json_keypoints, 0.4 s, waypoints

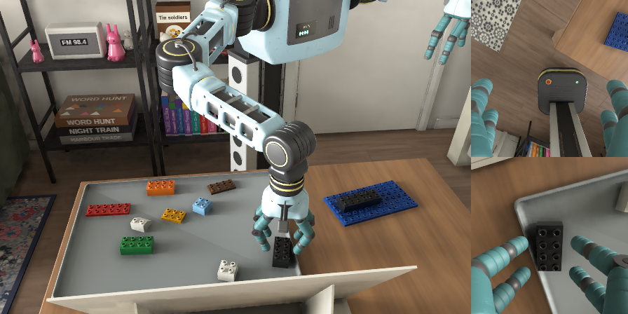R 515 -435 49, 0 0 -100, -68 -74 0, 43, tips 19 -29 131, 19 29 131, -19 30 131, -19 -29 131. L 453 114 288, 0 0 -100, 0 -100 0, 112, tips 19 66 131, 19 -66 131, -19 -66 131, -19 66 131. Base. Camera 938 -831 655, -67 46 -58, 57 82 -1
{"right": {"points": [515.4, -435.0, 169.4, 536.6, -411.8, 49.5, 494.2, -457.8, 49.4], "thumb": [18.7, -29.3, 131.0], "index": [18.6, 29.5, 131.4], "middle": [-18.6, 29.7, 130.5], "ring": [-18.6, -29.5, 130.6]}, "left": {"points": [453.6, 114.2, 407.5, 453.4, 48.5, 287.4, 453.4, 180.2, 287.6], "thumb": [18.6, 66.1, 131.0], "index": [18.6, -66.1, 131.0], "middle": [-18.6, -66.1, 131.0], "ring": [-18.6, 66.1, 131.0]}, "base": [0.0, 0.0, 0.000]}

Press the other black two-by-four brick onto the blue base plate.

{"right": {"points": [515.9, -435.5, 147.5, 526.9, -423.3, 27.5, 504.5, -447.3, 27.5], "thumb": [18.7, -17.3, 131.0], "index": [18.6, 17.5, 131.4], "middle": [-18.6, 18.7, 131.5], "ring": [-18.6, -18.5, 131.6]}, "left": {"points": [453.7, 114.1, 407.4, 453.5, 48.4, 287.3, 453.5, 180.1, 287.5]}, "base": [-0.1, 0.2, 0.000]}
